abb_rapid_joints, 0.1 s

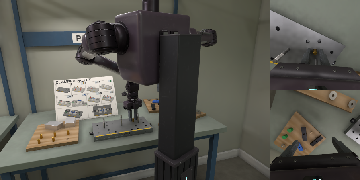R joints 66 90 -79 123 -79 -7 106, 333 -383 189, 0 0 -100, -28 96 0, 110. L joints 77 -8 -118 89 -64 -13 5, 304 -85 49, 0 0 -100, -5 -100 0, 29. Torso joints 884. Base. Camera -537 547 525, 76 -59 -27, -62 -79 -2
T_ROB_R: MoveAbsJ [65.7,90.1,-78.5,122.7,-79.1,-7.0,105.9], vmax, fine, tool0;
T_ROB_R: g_MoveTo 110.0;
T_ROB_L: MoveAbsJ [77.3,-7.8,-118.1,89.3,-63.6,-12.5,4.8], vmax, fine, tool0;
T_ROB_L: g_MoveTo 28.5;
Set_torso [883.6];
Set_base [0.0,0.0,0.0];

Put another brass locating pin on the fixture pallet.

T_ROB_R: MoveAbsJ [65.7,90.1,-78.5,122.8,-79.1,-7.0,105.9], vmax, fine, tool0;
T_ROB_L: MoveAbsJ [80.7,-5.5,-114.9,94.5,-66.8,-11.3,7.1], vmax, fine, tool0;
